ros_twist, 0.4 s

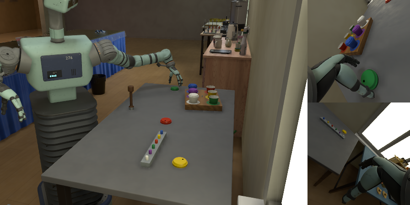R 511 -236 214, 0 0 -100, 82 57 0, 81, tips 13 -10 103, 18 89 104, 3 90 105. L -47 752 45, 1 -1 -100, -95 -32 -1, 80, tips 13 7 104, 20 -86 105, 6 -86 105. Base. Camera 1475 -204 575, -83 43 -35, 46 89 0

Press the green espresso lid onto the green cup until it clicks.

right_twist: {linear: {x: 0.000, y: 0.001, z: 0.000}, angular: {x: 0.00, y: 0.00, z: 0.00}}
right_gripper: {position: 0.081}
right_thumb: {thumb_x: 0.000, thumb_y: 0.000, thumb_z: 0.000}
right_index: {index_x: 0.000, index_y: 0.000, index_z: 0.000}
right_middle: {middle_x: 0.000, middle_y: 0.000, middle_z: 0.000}
left_twist: {linear: {x: -0.007, y: 0.003, z: -0.020}, angular: {x: 0.01, y: -0.01, z: -0.02}}
left_gripper: {position: 0.080}
left_thumb: {thumb_x: 0.000, thumb_y: 0.000, thumb_z: 0.000}
left_index: {index_x: 0.000, index_y: 0.000, index_z: 0.000}
left_middle: {middle_x: 0.000, middle_y: 0.000, middle_z: 0.000}
cmd_vel: {linear: {x: 0.000, y: 0.000}, angular: {z: 0.000}}
